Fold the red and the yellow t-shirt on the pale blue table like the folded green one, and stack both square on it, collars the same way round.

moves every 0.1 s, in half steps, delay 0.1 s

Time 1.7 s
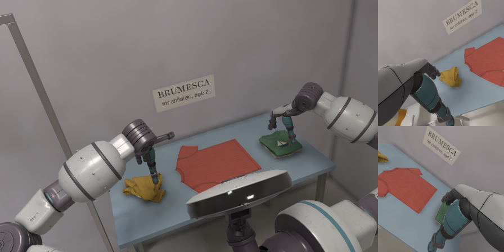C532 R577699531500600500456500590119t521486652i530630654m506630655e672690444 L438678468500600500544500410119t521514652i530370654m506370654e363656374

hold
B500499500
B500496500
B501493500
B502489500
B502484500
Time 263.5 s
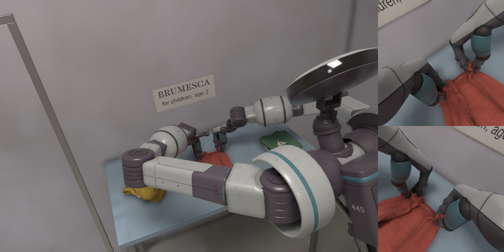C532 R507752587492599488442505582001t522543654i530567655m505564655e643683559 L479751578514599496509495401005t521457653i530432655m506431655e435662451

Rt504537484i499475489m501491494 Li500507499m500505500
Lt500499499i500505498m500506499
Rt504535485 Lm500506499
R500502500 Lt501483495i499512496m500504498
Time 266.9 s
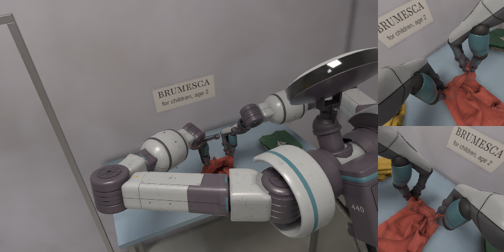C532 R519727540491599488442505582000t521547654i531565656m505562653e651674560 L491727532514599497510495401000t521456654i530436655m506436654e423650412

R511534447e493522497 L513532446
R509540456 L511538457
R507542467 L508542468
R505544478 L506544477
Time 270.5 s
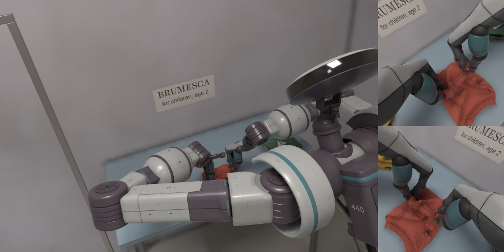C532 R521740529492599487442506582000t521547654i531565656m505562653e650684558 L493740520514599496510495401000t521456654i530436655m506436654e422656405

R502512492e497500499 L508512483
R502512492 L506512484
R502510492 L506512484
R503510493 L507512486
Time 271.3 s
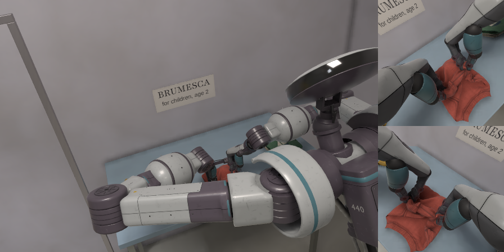C532 R522744526492599487442506582000t521547654i531565656m505562653e650685558 L496744516514599496510495401000t521456654i530436655m506436654e422658403

hold
R502500499i497475489 L501500497
Rt503523491i498486494m501499498 Lt503474490i499514494m500502497
R502498496t501501497i499506499m501513500 L500500496t501497497i500494500m500488500
R502498496t500484499i499518500m501522501 L500500496t501513499i500482500m500484500
R502498496t501481500i499521499m501518501 L500500496t501517500i499480500m500484500
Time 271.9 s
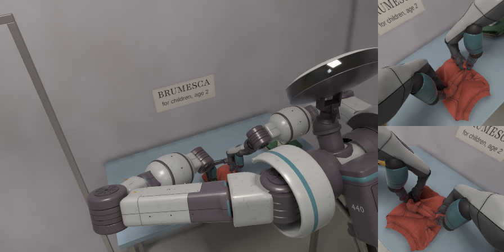C532 R522743526492599487442506582006t521546652i530571655m506573653e650685558 L496744515514599496509495401007t521455652i530430655m506426654e422658402

R502500496t500481501i499519499m500515501 L500500496t500519501i499478499m500485501
Rt500492500i500508499m500506500 L500498496t500508500i500491499m500492501
R502500496t500499500i500501500 L500498496t500501500i500498499
L501498497i500503500
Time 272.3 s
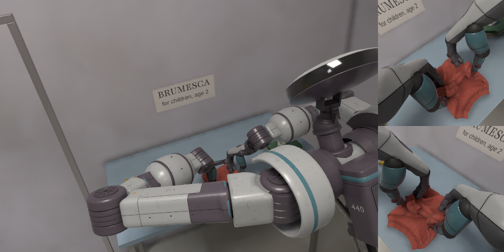C532 R523743525492599487442506582038t521529653i530587654m506587654e650685557 L496744514514599496509495401039t522472653i530412655m506413655e422658401

R502498496 L501500497
R503498498 L502500496
R502498496 L501500494m500501500
R502500496
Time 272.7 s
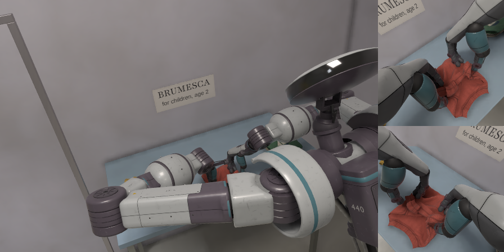C532 R523743525492599487442506582036t522530653i530586655m506587654e650685557 L496744513514599496510495401036t522470653i530414655m506413655e422658401

R502500496 L500500496
hold
hold
hold
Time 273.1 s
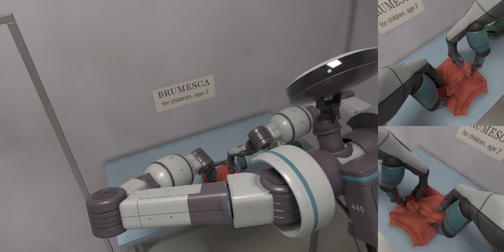C532 R524743524492599487442506582036t522530653i530586655m506587654e651685557 L496744512514599496510495401036t522470653i530414655m506414655e422658400

R501500494 L504498495
R503498486 L505498490
R506498477 L511498481
R507498470 L514498474
R507498467e488502500 L515498471
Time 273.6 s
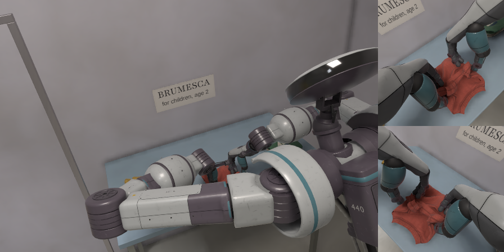C532 R525743521492599487442506582036t522530653i530586655m506587654e650686557 L497743510514599496509495401036t522470653i530414655m506414655e422658398

R507498467e487500501 L516498473
R507498474 L513498480
R504498481 L509498485
R503500491
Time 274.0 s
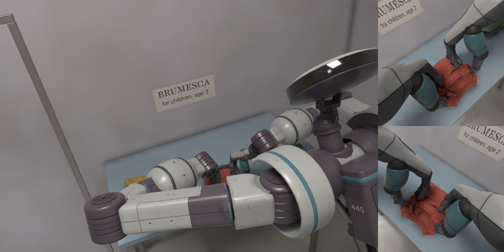C532 R526742515492599488442505582036t522530653i530586655m506587654e648687557 L500743505514599496510495401036t522470653i530414655m506414655e422659395

L501500497
hold
hold
hold
R500496496 L503496498
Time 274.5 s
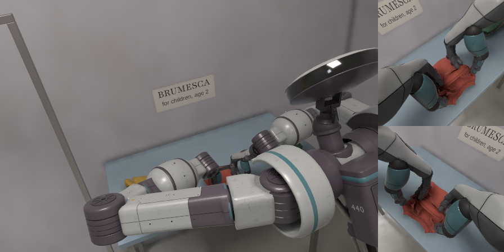C532 R526742514492599487442506582036t522530653i530586655m506587654e648687557 L500743504514599496509495401036t522470653i530414655m506414655e422659395

R502492489 L507492493
R504488481 L512490485
R507490474 L513492480
R509498470 L514498477e501496490
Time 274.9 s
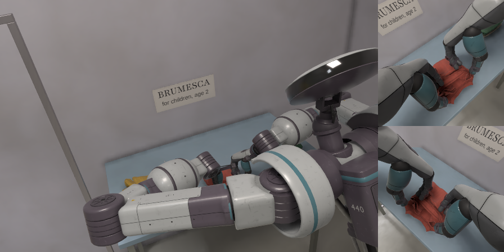C532 R527740511492599487442506582036t522530653i530586655m506587654e647687557 L502741502514599496509495401036t522470653i530414655m506414655e422659393

R508510471 L514508477e500498493
R506522480 L509518485
R503532491e500516496 L505528492
R500528500 L500524500
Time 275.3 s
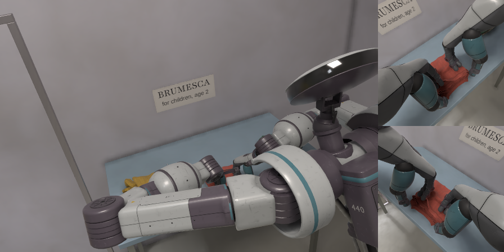C532 R529744507492599487442506582036t522530653i530586655m506587654e646690556 L504744498514599496510495401036t522470653i530414655m506414655e422659392

R499522503 L500518500
L500510500
R502504499
hold
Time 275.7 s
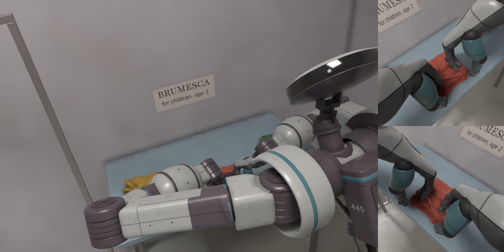C532 R528747507492599487442506582036t522530653i530586655m506587654e646691556 L504747498514599496509495401036t522470653i530414655m506414655e422660393

hold
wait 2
R500486500 L498486501
R501470502 L498470501
R502450506e497468509 L495450503
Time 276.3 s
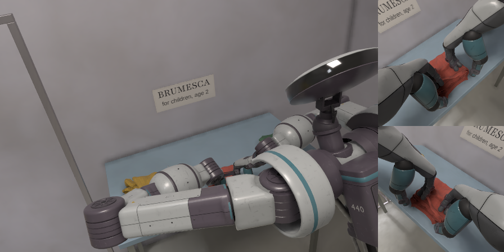C532 R529744507492599487442506582036t522530653i530586655m506587654e646690556 L504744499514599496509495401036t522470653i530414655m506414655e422659392

R502438511e499458513 L490440507
R499434524e506454513 L480436517
R499442539e515458509 L471442528
R497452554e523462506 L460454545
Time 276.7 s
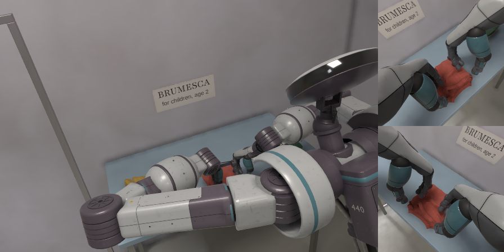C532 R529732511492599488442505582036t522530653i530586655m506587654e648682559 L500732502514599496509495401036t522470653i530414655m506414655e422654390

R494464564e527468504 L454466554
R494480556e523478502 L460480549
R494488542e517486501 L471490536
R497496521 L486496519
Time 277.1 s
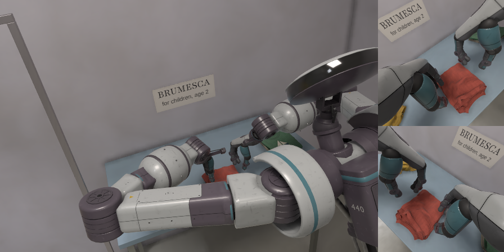C532 R528727522492599487442506581036t522530653i530586655m506587654e652677559 L493727511514599496509494401036t522470653i530414655m506414655e422652393

R500498507 L494498506
hold
hold
R494502513497502499500t500498500i500502500m500502500 L497502514497498499500t500501500i500498500m500498500
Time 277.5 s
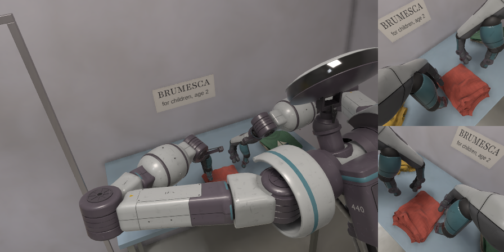C532 R527726523492599487442506582036t522530653i530586655m506587654e653677559 L492726512514599496509495401036t522470653i530414655m506414655e422651393

R487504528493504497500t500494500i500506500m500505500 L492504532493496497500t500505500i500495500m500495500
R480508546490506495500m500505500 L486510552489494498500t500506500i500494500m500494500
R473516558487508494500e485496503 L484516567484492498500e503490582
R469526566486512493500 L482526576482490498500e507490596
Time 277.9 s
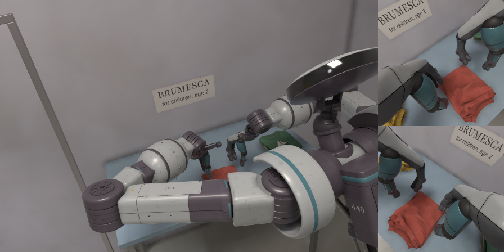C532 R524728531495598481446513583047t521524653i530592655m506592654e651676559 L490728520516598490513487402047t522476653i530408655m506408655e422651405

R469534563486512493500 L483534573483488496500e510496589
R476546551490506495500 L488546558489492498500e511508572
R482552535 L491552541
R489550519 L496550524
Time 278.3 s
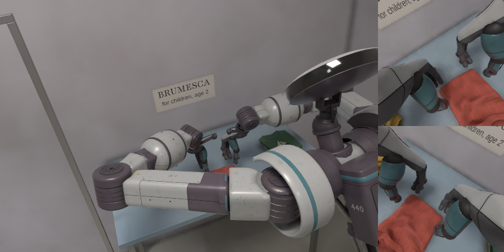C532 R519737541498596473451522584048t521524653i530592655m506592654e647679559 L487737533519596481518478404048t522476653i530408655m506408655e424652420

R492534510 L498534516
R498520504 L500518507
hold
hold
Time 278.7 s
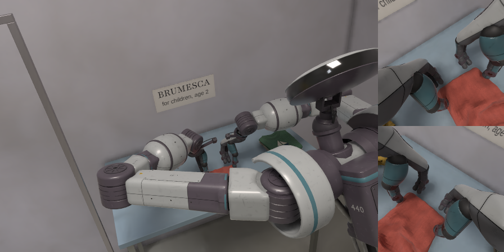C532 R518742543497597474451521584048t521524653i530592655m506592654e647682559 L487742535518597482518479404048t522476653i530408655m506408655e424654423

hold
R500510500 L500510500
R500522500 L503520501
R500530500 L504526502
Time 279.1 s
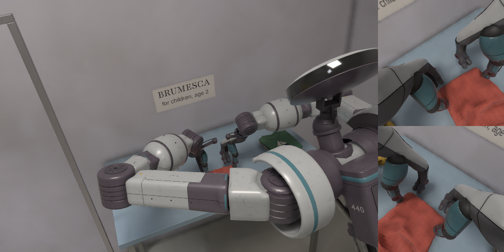C532 R518744543497597474451521584048t521524653i530592655m506592654e647683558 L487743535518597482518479404048t522476653i530408655m506408655e424655423

R500528500 L504526502
R500528500e501508497 L504524502
R500526500 L503522501
R500514500 L501514502
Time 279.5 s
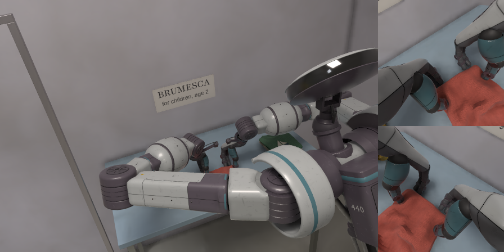C532 R518749543497597474451521584048t521524653i530592655m506592654e647685558 L488748536518597482518479404048t522476653i530408655m506408655e425657424

hold
R500500500 L500500500
hold
Rt500502500i500498500m500499500 Lt500497500i500502500m500502500
R501500497t500505500i500495500m500496500 L501500497t500493500i500506500m500505500
